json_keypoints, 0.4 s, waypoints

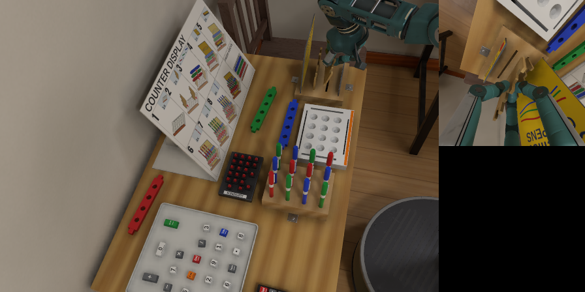R 542 -60 110, 31 -9 -95, 87 43 25, 0, tips 0 -13 152, 5 3 151, -6 3 151. Base. Camera 178 734 936, 43 -38 -82, -77 -63 -11
{"arm": {"points": [504.5, -50.0, 223.9, 533.1, -64.7, 107.9, 550.8, -55.9, 112.9], "thumb": [0.0, -12.7, 152.4], "index": [5.3, 3.0, 150.9], "middle": [-5.8, 3.4, 151.4]}, "base": [0.0, 0.0, 0.000]}

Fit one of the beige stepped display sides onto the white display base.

{"arm": {"points": [461.7, -7.9, 224.6, 484.6, -28.2, 106.7, 512.8, 1.1, 114.4], "thumb": [0.0, 11.0, 138.5], "index": [-19.6, -11.9, 130.1], "middle": [20.1, -11.6, 129.5]}}
